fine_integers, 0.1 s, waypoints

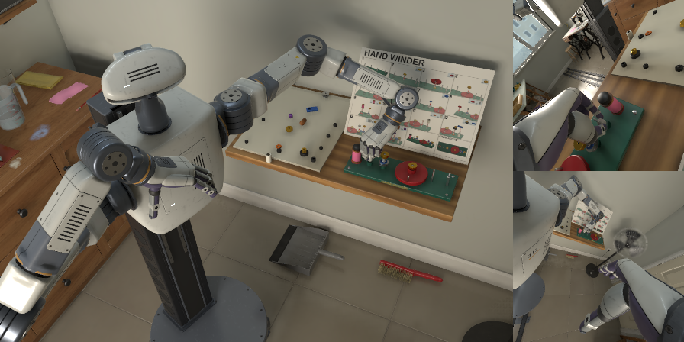R 299 -118 458, -1 0 -100, 18 98 0, 96, tips 15 -12 123, 21 106 124, 4 106 125, -13 107 122, -28 104 102. L 270 590 48, -1 -4 -100, 24 97 -4, 2, tips 15 -34 124, 16 -57 125, 7 -45 63, -10 -43 56, -22 -42 51. Base. Camera 935 -439 1186, -55 46 -70, 70 71 -9
29902,-11794,45780,-2903,-31214,34,9600,1497,-1203,12307,2108,10565,12424,398,10633,12532,-1252,10668,12163,-2812,10436,10222,26984,59049,4784,-3762,-31156,640,214,1477,-3394,12392,1590,-5688,12548,664,-4528,6253,-999,-4302,5588,-2179,-4158,5137,0,0,0

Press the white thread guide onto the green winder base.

29913,-11776,45820,-2903,-31213,34,9600,1492,-1200,12307,2112,10562,12425,393,10631,12533,-1256,10666,12164,-2815,10434,10224,26984,59048,4385,-3622,-31166,652,49,1679,-5047,11834,1885,-4124,11953,660,-4532,6249,-1010,-4329,5563,-2107,-4078,5221,-4,-4,1
